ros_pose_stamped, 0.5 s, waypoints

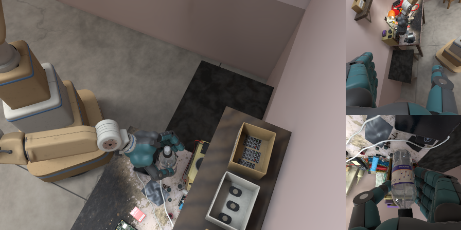R 493 -623 167, 61 -28 -74, 41 91 0, 55, tips 0 -41 179, 43 40 183, 14 40 183, -14 40 183, -43 40 183. L 634 -56 568, -10 -67 -73, -74 54 -40, 156, tips 0 97 180, 43 -93 183, 14 -93 183, -14 -93 183, -43 -93 183. Camera 394 -917 1188, 15 40 -90, 94 -34 1
right_pose: {position: {x: 0.4930, y: -0.6233, z: 0.1674}, orientation: {x: 0.196, y: 0.912, z: -0.077, w: 0.351}}
right_gripper: {position: 0.0555}
right_thumb: {thumb_x: 0.0000, thumb_y: -0.0415, thumb_z: 0.1792}
right_index: {index_x: 0.0427, index_y: 0.0398, index_z: 0.1833}
right_middle: {middle_x: 0.0142, middle_y: 0.0399, middle_z: 0.1833}
right_ring: {ring_x: -0.0142, ring_y: 0.0397, ring_z: 0.1833}
right_little: {little_x: -0.0427, little_y: 0.0397, little_z: 0.1833}
left_pose: {position: {x: 0.6339, y: -0.0556, z: 0.5683}, orientation: {x: 0.362, y: -0.858, z: 0.311, w: 0.191}}
left_gripper: {position: 0.1564}
left_thumb: {thumb_x: 0.0000, thumb_y: 0.0966, thumb_z: 0.1802}
left_index: {index_x: 0.0427, index_y: -0.0934, index_z: 0.1834}
left_middle: {middle_x: 0.0142, middle_y: -0.0934, middle_z: 0.1834}
left_ring: {ring_x: -0.0142, ring_y: -0.0934, ring_z: 0.1834}
left_little: {little_x: -0.0427, little_y: -0.0934, little_z: 0.1834}

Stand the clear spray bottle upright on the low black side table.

right_pose: {position: {x: 0.5721, y: -0.5355, z: 0.1748}, orientation: {x: 0.113, y: 0.926, z: -0.042, w: 0.358}}
right_gripper: {position: 0.0407}
right_thumb: {thumb_x: 0.0000, thumb_y: -0.0278, thumb_z: 0.1765}
right_index: {index_x: 0.0427, index_y: 0.0330, index_z: 0.1822}
right_middle: {middle_x: 0.0142, middle_y: 0.0319, middle_z: 0.1822}
right_ring: {ring_x: -0.0142, ring_y: 0.0329, ring_z: 0.1822}
right_little: {little_x: -0.0427, little_y: 0.0329, little_z: 0.1822}
left_pose: {position: {x: 0.6361, y: -0.0559, z: 0.5673}, orientation: {x: 0.362, y: -0.858, z: 0.311, w: 0.191}}
